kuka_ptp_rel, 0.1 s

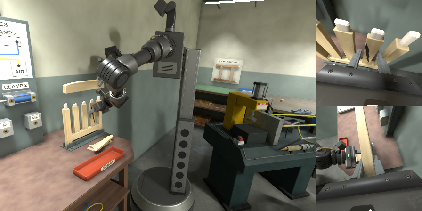R joints 70 -2 -71 96 -67 -35 -79, 483 188 338, 27 62 -73, 92 -40 0, 26. L joints 58 58 -121 120 35 -39 -119, 484 259 178, 76 -33 -56, -40 -92 0, 45. Torso joints 888. Base. Camera 21 1255 543, 6 -96 -28, -99 -8 7

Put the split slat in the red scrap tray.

R: PTP_REL {A1 -0.01, A2 0.01, A3 0.00, A4 -0.05, A5 0.04, A6 0.04, A7 -0.07}
R: GRIP(0.1)
L: PTP_REL {A1 0.03, A2 -0.05, A3 0.03, A4 -0.11, A5 -0.12, A6 0.02, A7 0.13}
